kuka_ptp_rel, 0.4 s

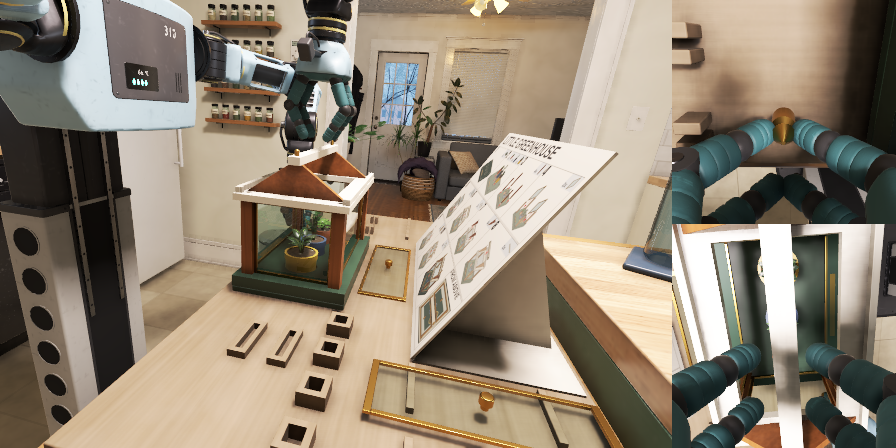R joints 109 19 -96 94 -70 89 78, 430 -9 261, -3 1 -100, -100 7 3, 25, tips 19 -21 131, 19 20 131, -19 21 131, -19 -20 131. L joints 85 58 -114 130 -110 71 -14, 334 186 38, 0 0 -100, 0 -100 0, 8, tips 19 11 131, 19 -12 131, -19 -6 130, -19 6 130. Torso joints 724. Base. Camera 591 -596 295, -19 93 -30, 97 22 7

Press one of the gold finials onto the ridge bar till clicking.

R: PTP_REL {A1 2.71, A2 17.69, A3 -3.41, A4 8.24, A5 -2.40, A6 -2.63, A7 22.31}
R: GRIP(25.0)
R: SET_index({index_x 0.0, index_y 1.3, index_z 0.0})
R: SET_ring({ring_x 0.0, ring_y -0.3, ring_z -1.1})
L: PTP_REL {A1 0.00, A2 0.05, A3 -0.01, A4 0.00, A5 0.00, A6 -0.02, A7 -0.05}
L: GRIP(0.0)
L: SET_thumb({thumb_x 0.0, thumb_y -4.5, thumb_z -2.3})
L: SET_index({index_x 0.0, index_y 5.0, index_z -3.0})
L: SET_middle({middle_x 0.0, middle_y 4.9, middle_z -2.9})
L: SET_ring({ring_x 0.0, ring_y -4.9, ring_z -2.9})
